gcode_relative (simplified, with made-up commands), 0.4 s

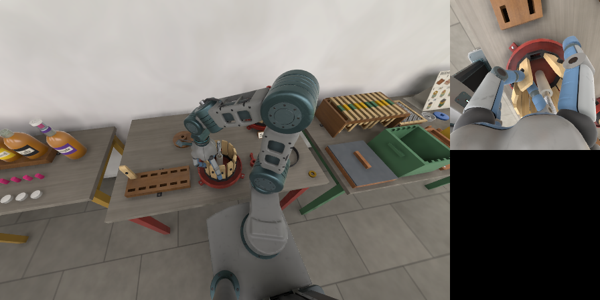R 388 156 158, 0 -1 -100, 47 -88 1, 9, tips 0 -14 157, 98 0 156, 0 14 158, -97 0 156. Base. Head -12 54. Camera 11 148 760, 58 -12 -81, -21 -98 0

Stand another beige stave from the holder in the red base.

G91 G1 X1.0 Y2.4 Z20.0 A0.0 B0.0 C0.0 S24.8
M100 (thumb) 0.0 -7.7 0.4
M100 (index) 18.3 0.0 -11.4
M100 (middle) 0.0 7.8 -0.5
M100 (ring) -17.2 0.0 -10.8
